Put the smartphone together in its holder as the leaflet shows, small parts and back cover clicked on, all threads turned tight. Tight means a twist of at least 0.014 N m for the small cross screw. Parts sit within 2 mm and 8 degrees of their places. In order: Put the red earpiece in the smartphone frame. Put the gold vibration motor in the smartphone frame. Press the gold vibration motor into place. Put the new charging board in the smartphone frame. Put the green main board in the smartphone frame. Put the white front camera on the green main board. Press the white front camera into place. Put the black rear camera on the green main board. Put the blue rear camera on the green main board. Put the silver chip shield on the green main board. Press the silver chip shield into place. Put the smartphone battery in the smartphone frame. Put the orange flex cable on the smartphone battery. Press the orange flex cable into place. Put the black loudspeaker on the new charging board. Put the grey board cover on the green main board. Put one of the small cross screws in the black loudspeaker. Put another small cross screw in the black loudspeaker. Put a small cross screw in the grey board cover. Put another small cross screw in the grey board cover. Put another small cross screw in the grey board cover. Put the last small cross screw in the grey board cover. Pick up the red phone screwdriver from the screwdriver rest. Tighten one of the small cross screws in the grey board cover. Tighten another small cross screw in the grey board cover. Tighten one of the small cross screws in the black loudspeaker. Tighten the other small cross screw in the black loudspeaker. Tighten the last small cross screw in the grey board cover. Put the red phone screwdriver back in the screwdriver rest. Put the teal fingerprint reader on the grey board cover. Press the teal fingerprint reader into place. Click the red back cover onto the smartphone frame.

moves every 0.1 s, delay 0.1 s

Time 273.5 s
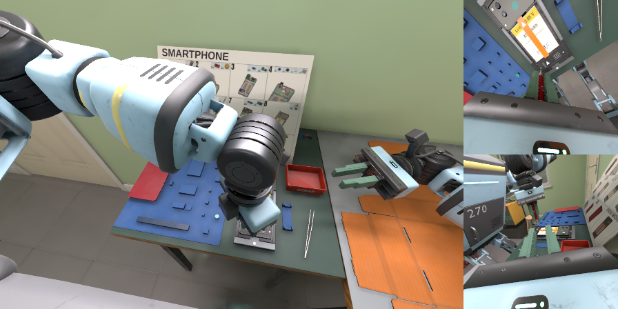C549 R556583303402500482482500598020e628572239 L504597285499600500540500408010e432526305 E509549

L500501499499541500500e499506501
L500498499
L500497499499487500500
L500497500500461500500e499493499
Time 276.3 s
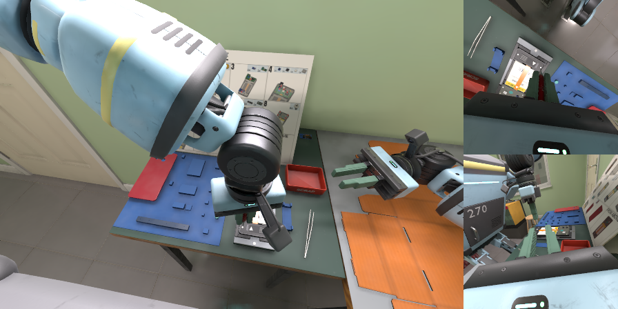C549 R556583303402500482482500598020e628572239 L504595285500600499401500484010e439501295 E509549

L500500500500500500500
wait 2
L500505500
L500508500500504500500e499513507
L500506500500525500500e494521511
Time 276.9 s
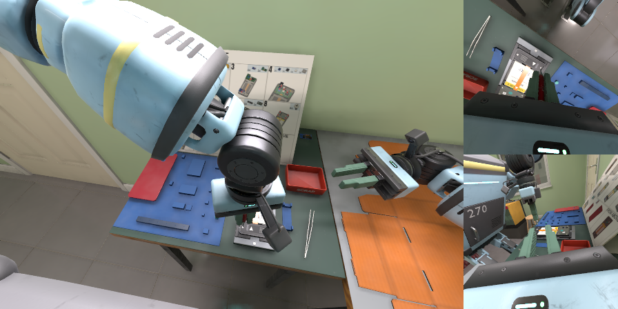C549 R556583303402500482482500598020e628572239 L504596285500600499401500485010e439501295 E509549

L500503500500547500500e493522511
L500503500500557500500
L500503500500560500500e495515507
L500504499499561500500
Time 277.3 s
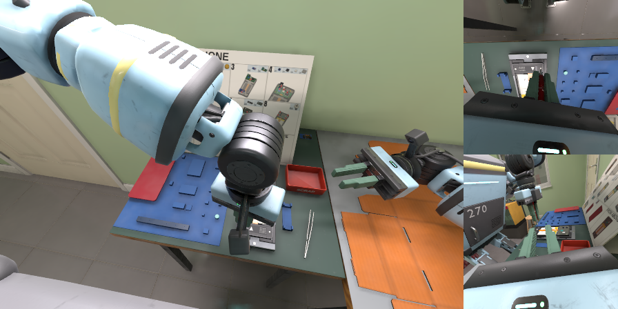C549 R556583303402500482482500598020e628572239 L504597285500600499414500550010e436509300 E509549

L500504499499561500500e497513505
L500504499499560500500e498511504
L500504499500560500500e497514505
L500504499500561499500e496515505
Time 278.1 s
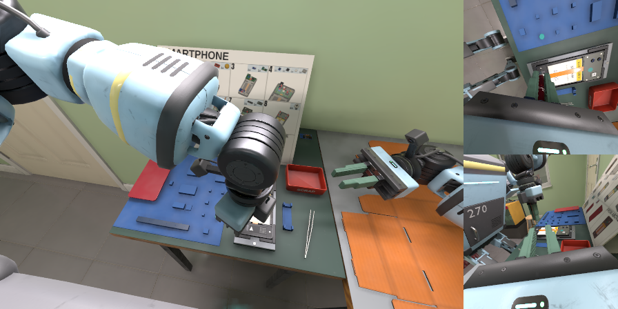C549 R556583303402500482482500598020e628572239 L504596285499600499568501573010e433518303 E509549

L499504499499561500500e498511503
L499504499499560500500e497511503
L500504499499560500500e497511503
L500504499499560500500e497511503
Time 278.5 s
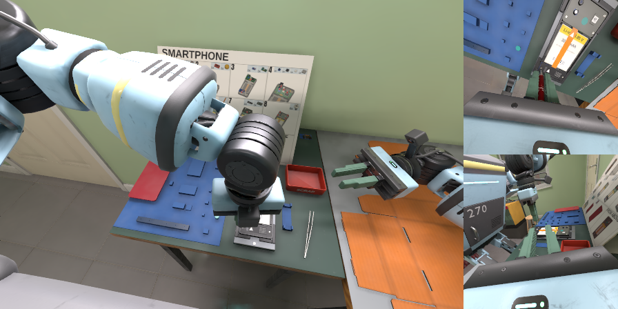C549 R556584303402500482482500598020e628572239 L504597285499600499600500492010e432522304 E509549

L500504499499559500500e499509502
L500504499499558500500e498509502
L500504499499558500500e499511502
L500504499499557499500e497510502
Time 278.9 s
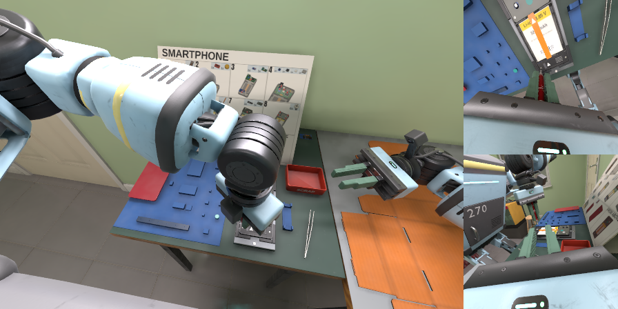C549 R556583303402500482482500598020e628572239 L504596285499600500558500419010e432525305 E509549

L500504499499557499500e498508501
L500501499499541500500e498504501
L500498499
L500497500499487500500
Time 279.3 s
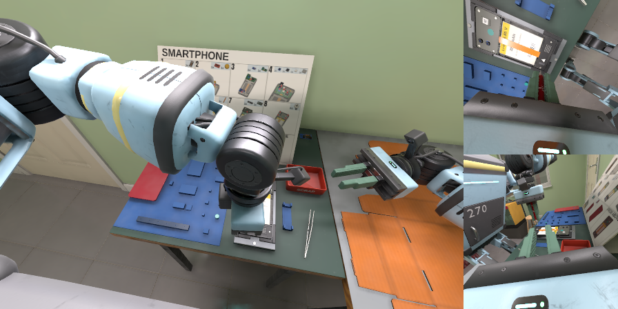C549 R556584303402500482482500598020e628572239 L504597285500600499495499400010e431528305 E509549

L500498500500461500500e499493499
L500499500500448500500
L500499499500444500500
L500499499500442500500e502492498
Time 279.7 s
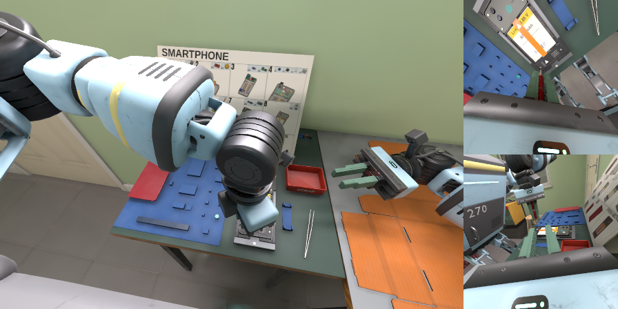C549 R556583303402500482482500598020e628572239 L504596285500600499560499420010e431526305 E509549

L500500500500441501500
L500500500500441501500e502490498
L501499500500440500500
L501499500500440500500e503489497
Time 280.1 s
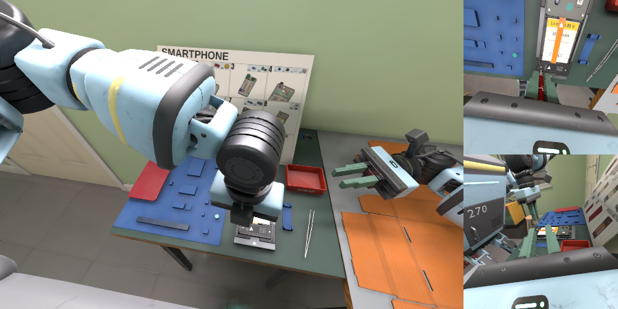C549 R556583303402500482482500598020e628572239 L504596285500600499599500484010e432523304 E509549

L500500500500440501500
L500500500500440500500e502490497
L500500500500440500500
L500499500500440500500e503488496
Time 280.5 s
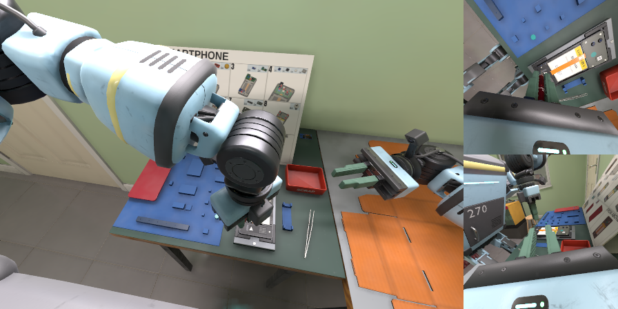C549 R556583303402500482482500598020e628572239 L504595284500600499565501576010e433517303 E509549

L500500500500440500500
L501499500500441500500e504489496
L500500500499441500500
L500500501500440500500e504487495
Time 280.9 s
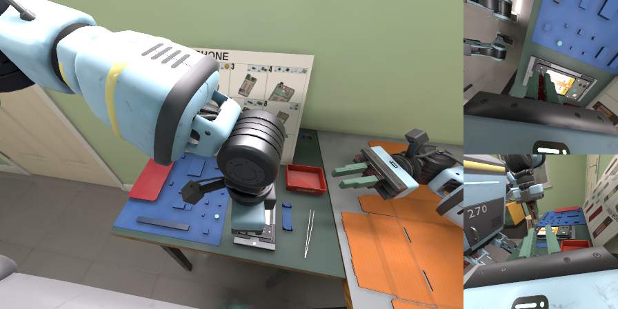C549 R556583303402500482482500598020e628572239 L504595284500600499482501598010e434513301 E509549

L500500501500440500500
L500499501500440500500e505485493
L500499501500440500500
L500499500500441500500e506484492
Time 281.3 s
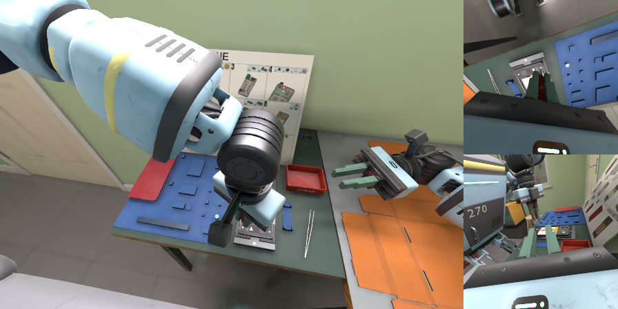C549 R556583303402500482482500598020e628572239 L504595285500600499417501556010e436508299 E509549

L500500500500440500500
L500500500500454500500e506487493
L500500500500477500500
hold
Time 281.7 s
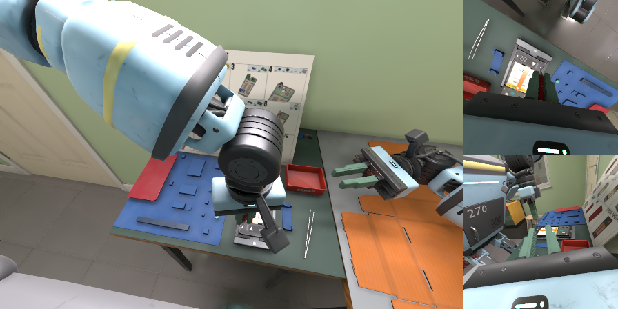C549 R556583303402500482482500598020e628572239 L504595285500600499401500486010e439502296 E509549

hold
hold
L500504500
L500508500500504500500e497512507
L500506500499525500500e493521511
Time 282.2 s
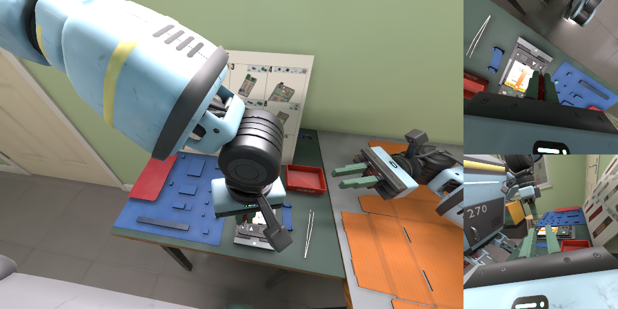C549 R556583303402500482482500598020e628572239 L504596285500600499401500484010e439502296 E509549

L500503500499547500500
L500503500500558500500
L500503499500561500500e496516507
L500504499499561500500
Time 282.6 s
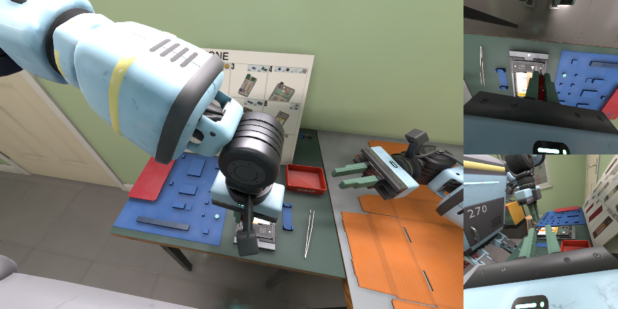C549 R556583303402500482482500598020e628572239 L504597285500600499409500540010e436509300 E509549

L500504499499560500500e497513505
L500504499499560499500e497512504
L500504499499561500500e497514505
L500504499500561500500e496513505
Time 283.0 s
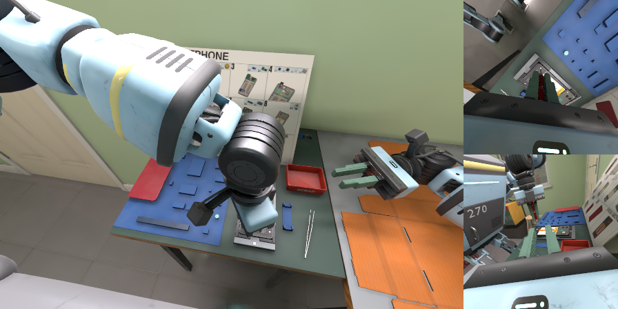C549 R556583303402500482482500598020e628572239 L504597285500600499486501599010e434516302 E509549

L500504498499561500500e497511504
L500504498499560500500e496511504
L500504498499560500500e496512504
L499504499499561500500e497511503
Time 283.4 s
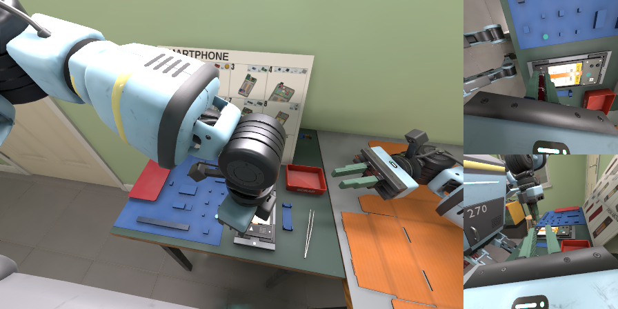C549 R556583303402500482482500598020e628572239 L504597285499600499560501580010e434519303 E509549

L499504499499561500500e497511503
L499504499499561500500e497511503
L499504499499560500500e499509502
L500504499499559500500e499509502
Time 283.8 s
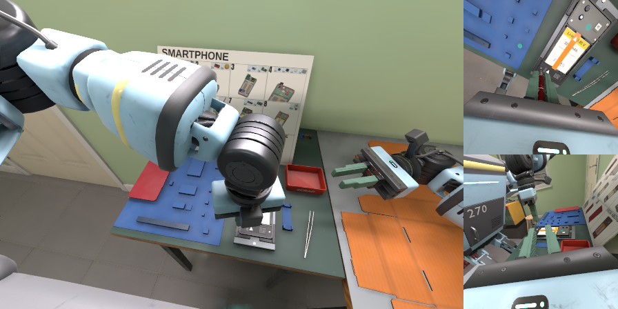C549 R556583303402500482482500598020e628572239 L504597285500600499600500492010e432523304 E509549

L500504499499559500500e499509502
L500504499499558500500e499509502
L500504499499558499500e497510502
L500504499499558499500e497511502
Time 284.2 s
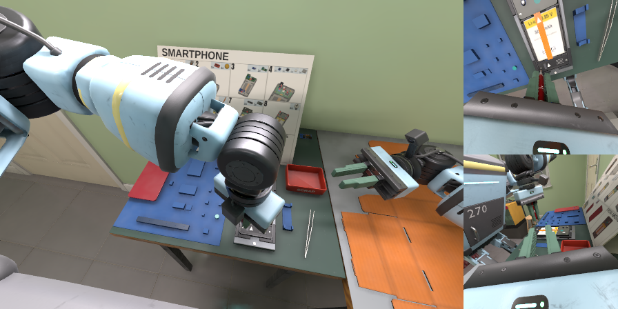C549 R556583303402500482482500598020e628572239 L504597285499600500567500425010e432525305 E509549

L500504499499557500500e498509502
L500501499499540500500e499506501
L500498499499517500500
L500497499499488500500
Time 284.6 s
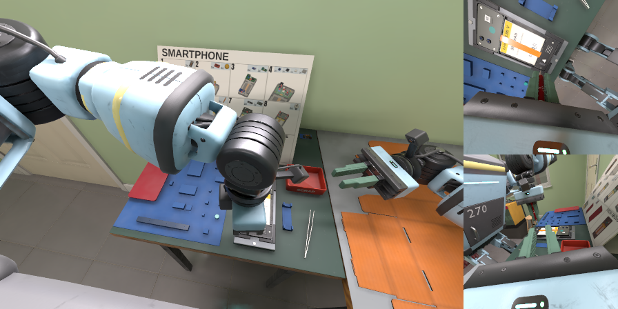C549 R556583303402500482482500598020e628572239 L504597285500600499495499400010e431528305 E509549

L500497500500461500500e500494499
L500499500500447500500e501490498
L500500500500444500500
L500500499500443501500e501493499
